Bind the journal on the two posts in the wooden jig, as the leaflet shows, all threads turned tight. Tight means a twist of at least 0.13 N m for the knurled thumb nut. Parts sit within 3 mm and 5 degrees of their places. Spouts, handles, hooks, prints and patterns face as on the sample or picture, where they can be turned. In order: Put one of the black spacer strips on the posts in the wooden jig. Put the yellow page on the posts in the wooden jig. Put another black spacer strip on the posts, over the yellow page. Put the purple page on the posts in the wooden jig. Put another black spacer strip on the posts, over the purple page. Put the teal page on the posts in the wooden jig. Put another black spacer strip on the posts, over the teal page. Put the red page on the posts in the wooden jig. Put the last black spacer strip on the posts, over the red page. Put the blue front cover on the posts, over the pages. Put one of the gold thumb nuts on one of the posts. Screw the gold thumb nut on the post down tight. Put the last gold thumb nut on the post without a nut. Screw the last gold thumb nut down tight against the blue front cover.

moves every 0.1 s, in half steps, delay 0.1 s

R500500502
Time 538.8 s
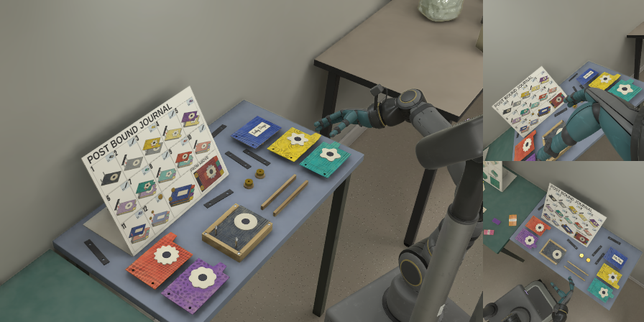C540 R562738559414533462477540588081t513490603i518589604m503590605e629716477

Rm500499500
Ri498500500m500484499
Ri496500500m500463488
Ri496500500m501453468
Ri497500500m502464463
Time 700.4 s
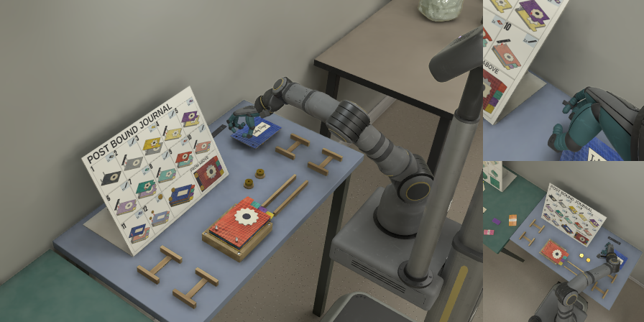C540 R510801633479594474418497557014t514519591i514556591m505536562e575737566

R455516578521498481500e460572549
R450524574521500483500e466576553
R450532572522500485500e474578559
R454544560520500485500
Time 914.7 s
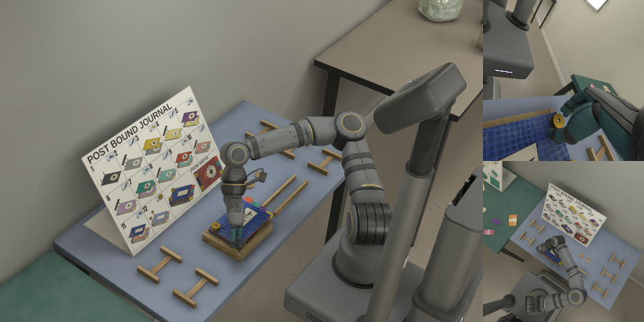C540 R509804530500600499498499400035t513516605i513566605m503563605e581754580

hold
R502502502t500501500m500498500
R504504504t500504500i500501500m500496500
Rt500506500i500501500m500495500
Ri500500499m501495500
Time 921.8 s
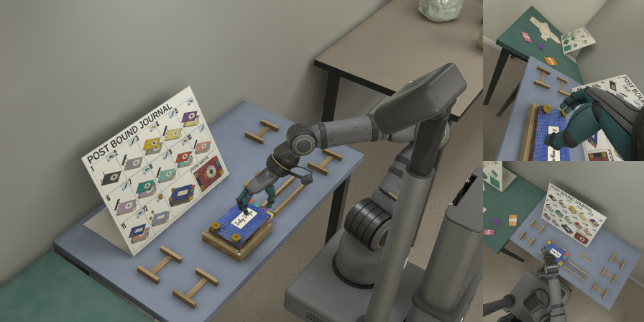C540 R523784537499600500405499470050t512508605i518571605m504571606e624734554

hold
R508500506
hold
hold
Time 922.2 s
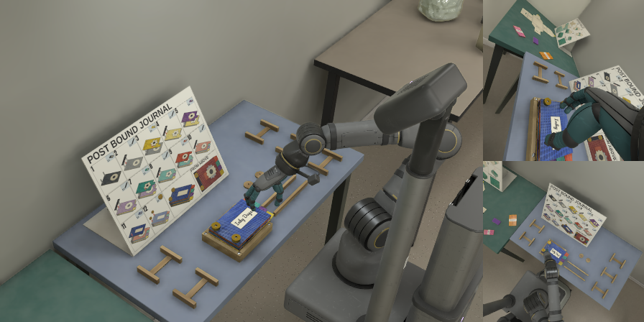C540 R527783539500600500403500477050t512508605i518571605m504571606e630736549

hold
hold
hold
hold
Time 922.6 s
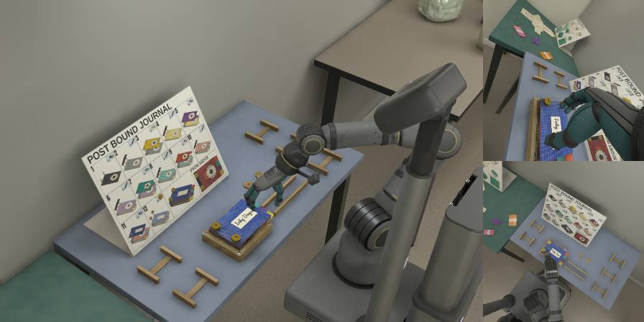C540 R527784539500600500403500477050t512508605i518571605m504571606e630736549

hold
hold
hold
hold
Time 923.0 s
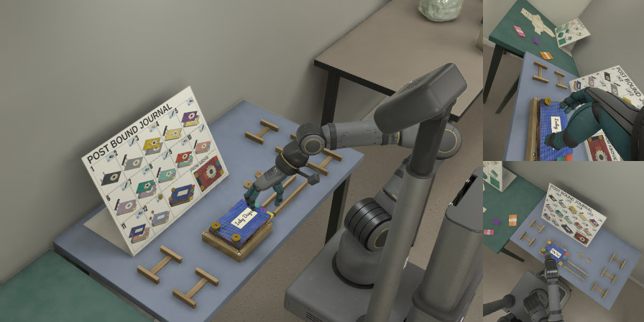C540 R527784539500600500403500477050t512508605i518571605m504571606e630736549

done
